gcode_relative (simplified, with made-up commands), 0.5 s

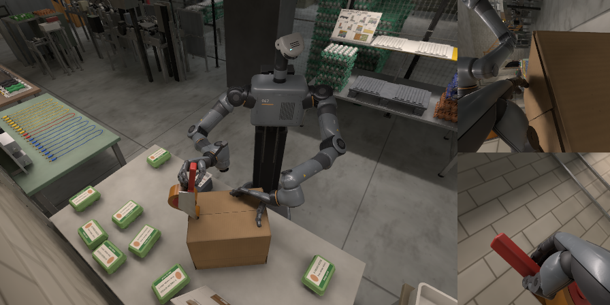R 668 -340 505, 99 8 -8, 10 -95 30, 16, tips 19 30 124, 25 63 124, 6 62 124, -14 63 120. L 637 -150 294, 45 -65 -62, 78 62 -8, 96, tips 17 37 106, 32 -130 106, 6 -131 108, -21 -131 104. Base. Camera 1197 -136 1154, -73 -9 -68, -9 100 -4

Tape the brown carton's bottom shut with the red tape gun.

T1 G91 G1 X-9.8 Y30.4 Z-3.6 A-0.2 B-0.5 C-0.2 S1.2
T1 M100 (thumb) -1.4 -0.5 -0.8
T1 M100 (middle) 0.0 1.0 0.1
T1 M100 (ring) 0.0 -2.7 -0.4
